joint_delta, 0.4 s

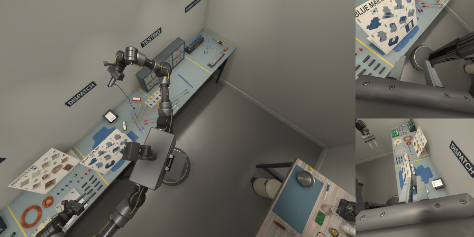R joints 147 61 -101 89 -72 49 80, 496 -348 715, 40 70 -59, 89 -46 5, 11. L joints 126 73 -116 102 -74 48 45, 429 401 411, -5 -65 -76, -99 -8 13, 44. Torso joints 917. Base. Camera -143 23 1512, 13 -33 -94, -94 -33 -2

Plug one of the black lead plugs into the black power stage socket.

R481423405434507596287489 L499501499500500500499500 T501 B500500500
